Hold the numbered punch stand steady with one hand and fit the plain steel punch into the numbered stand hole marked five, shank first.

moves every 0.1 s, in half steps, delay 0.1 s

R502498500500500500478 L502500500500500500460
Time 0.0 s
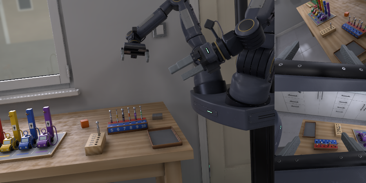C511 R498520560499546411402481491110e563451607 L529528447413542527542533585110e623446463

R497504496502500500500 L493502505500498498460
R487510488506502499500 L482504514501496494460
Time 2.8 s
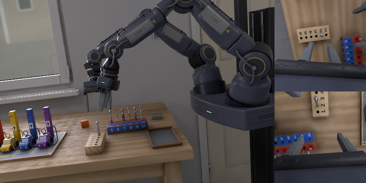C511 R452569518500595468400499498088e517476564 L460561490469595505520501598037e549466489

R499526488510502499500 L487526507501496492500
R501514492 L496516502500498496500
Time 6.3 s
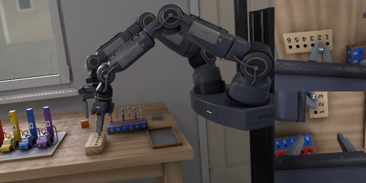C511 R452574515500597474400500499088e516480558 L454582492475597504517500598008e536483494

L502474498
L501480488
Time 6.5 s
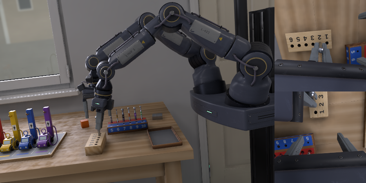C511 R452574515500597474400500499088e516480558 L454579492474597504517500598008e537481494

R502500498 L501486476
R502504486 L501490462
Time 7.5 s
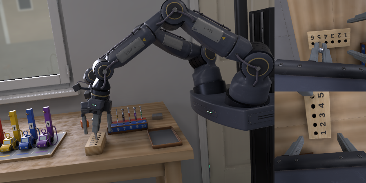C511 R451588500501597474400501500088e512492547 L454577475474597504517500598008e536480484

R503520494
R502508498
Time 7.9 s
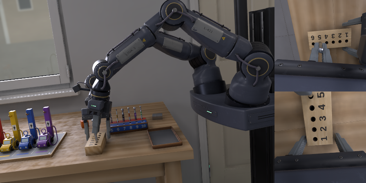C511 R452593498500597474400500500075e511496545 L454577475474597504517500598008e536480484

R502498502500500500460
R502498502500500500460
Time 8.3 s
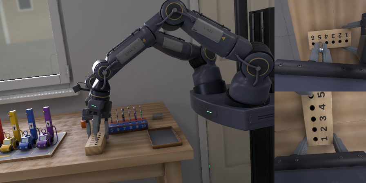C511 R452593498500597474400500500060e511496545 L454577475474597504517500598008e536480484

R502498500500500500490
R502498500500500500490
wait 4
L504500498500500502500
L504504498502500504500
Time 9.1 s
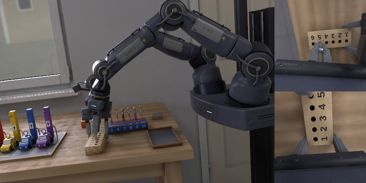C511 R452593498500597474400500500060e511496545 L454577475474597504517500598008e536480484

L504506500502500504500
L502506500
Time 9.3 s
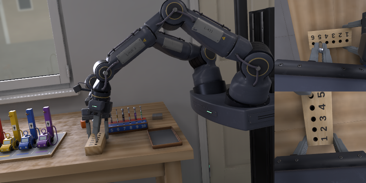C511 R452593498500597474400500500060e511496545 L454578475473596505518500598008e536480484

L502504500
L502506500
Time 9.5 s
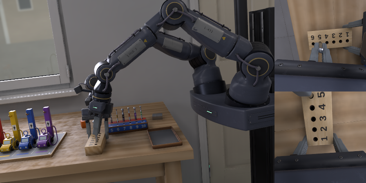C511 R452593498500597474400500500060e511496545 L454579475472596505518500598008e536480484

hold
hold
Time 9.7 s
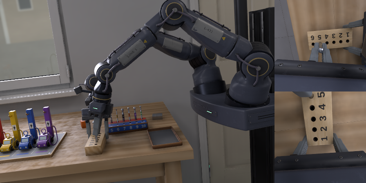C511 R452593498500597474400500500060e511496545 L454579475472596505518500598008e536480484

hold
L502506500
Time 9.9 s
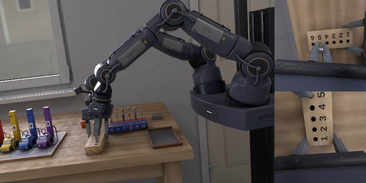C511 R452593498500597474400500500060e511496545 L454580475472596505517500598008e536480484

L502516500
L502518500
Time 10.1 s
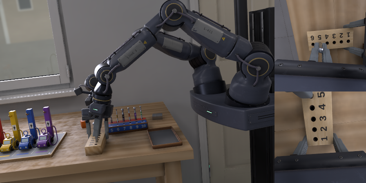C511 R452593498500597474400500500060e511496545 L454581475472596505517500598008e535480484

L502516500
L502512500
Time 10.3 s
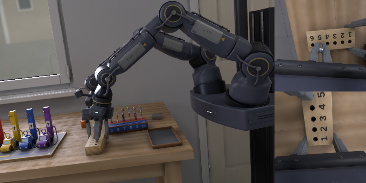C511 R452593498500597474400500500060e511496545 L454583475472596505517500598008e535482484

L502510500
hold
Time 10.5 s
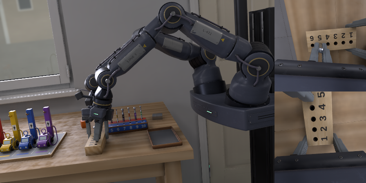C511 R452593498500597474400500500060e511496545 L454584475472596505517500598008e534482484

L502500500
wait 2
L502500500500500500529
hold
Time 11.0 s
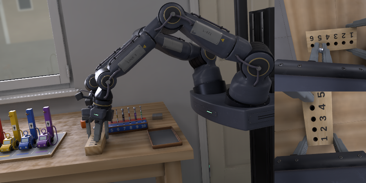C511 R452593498500597474400500500060e511496545 L454585475472596505517500598008e534483484

hold
hold
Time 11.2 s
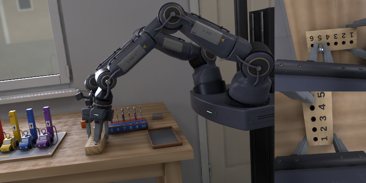C511 R452593498500597474400500500060e511496545 L454585475472596505517500598019e534483484

L502498500
hold
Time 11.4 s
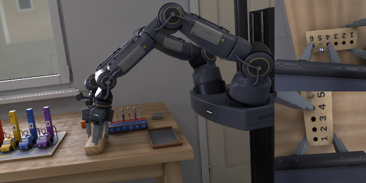C511 R452593498500597474400500500060e511496545 L454585475472596505517500598037e534483484

R502498500500500500528 L504490500
L506476501
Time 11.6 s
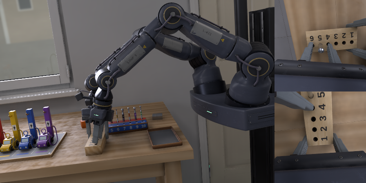C511 R452593498500597474400500500060e511496545 L454585475472596505517500598037e534483484

L510454499
L514430498
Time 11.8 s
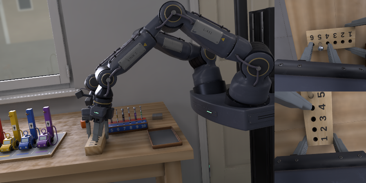C511 R452593498500597474400500500060e511496545 L455582475472596505517500598037e535481484

L521414496
L527406495
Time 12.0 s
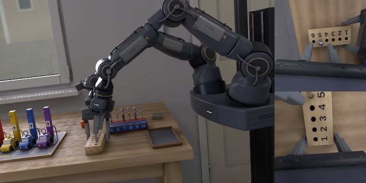C511 R452593498500597474400500500078e511496545 L456574475472596505517500598037e538477484

R502488502 L531410496
R501466506 L533416496
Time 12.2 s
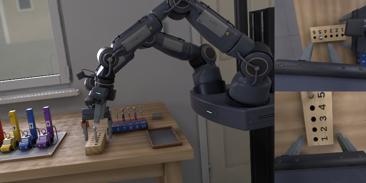C511 R452593498500597474400500500088e511496545 L459564474472596505517500598037e543471484

R503440512 L531432496
R502416518 L523454497
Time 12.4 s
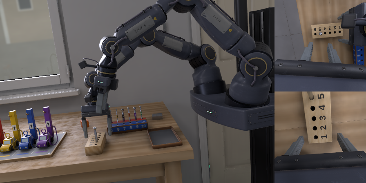C511 R451589499500597474400500500088e512494546 L463555474472596505517500598037e548466483

R501404526 L512474497
R502402534 L506490499
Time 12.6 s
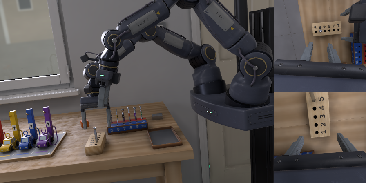C511 R451579501500597474400500500088e514488548 L465551473472596505517500598037e551463483

R502414536
R502440531
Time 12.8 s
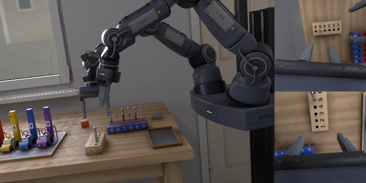C511 R451569505500597474400500500088e516482551 L465551473472596505517500598037e552462483

R502464518
R503484508
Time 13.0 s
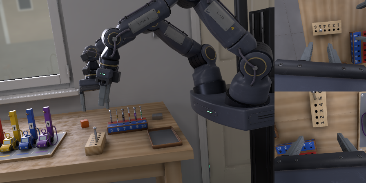C511 R451563508500597474400500500088e518479553 L465551473472596505517500598037e552462483

hold
hold
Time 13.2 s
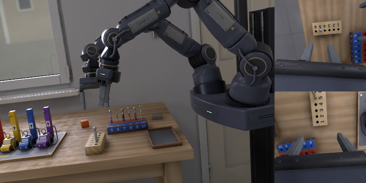C511 R452562508500597474400500500088e519478554 L465551473472596505517500598037e552462483

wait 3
L504498502
hold
hold
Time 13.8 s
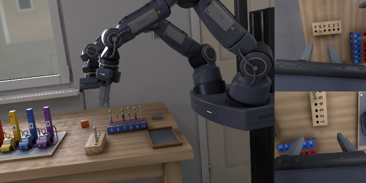C511 R452563508500597474400500500088e519478554 L465551473472596505517500598037e552462483

hold
hold
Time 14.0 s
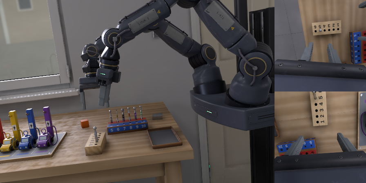C511 R452563508500597474400500500088e519478554 L465551473472596505517500598037e552462483

hold
hold
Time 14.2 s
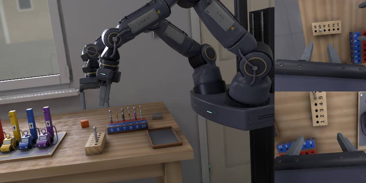C511 R452563508500597474400500500088e519478554 L465551473472596505517500598037e552462483

hold
hold
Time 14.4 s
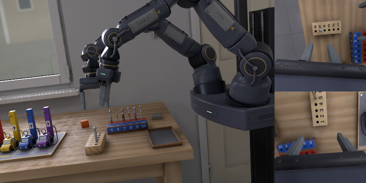C511 R452563508500597474400500500088e519478554 L465551473472596505517500598037e552462483

hold
hold
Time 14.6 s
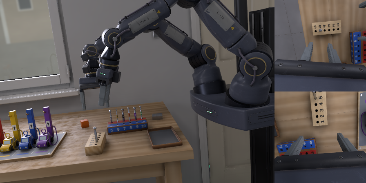C511 R452563508500597474400500500088e519478554 L465551473472596505517500598037e552462483

done
